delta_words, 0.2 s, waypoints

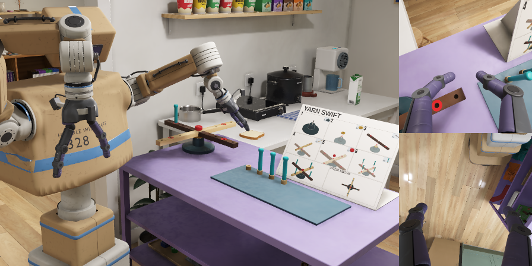R -257 379 979, 0 100 0, 55 0 83, 126, tips 0 -74 146, 0 74 147. L 190 543 1826, 56 80 21, 35 0 -94, 35, tips 0 26 146, 0 -25 147. Base. Camera 705, 0 30 95, 100 -1 0

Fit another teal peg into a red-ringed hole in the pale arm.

R right 0 L right 8 down 9 near 53 tipaway 1 cw 6 tipright 2 close 1i500500500 B500500500
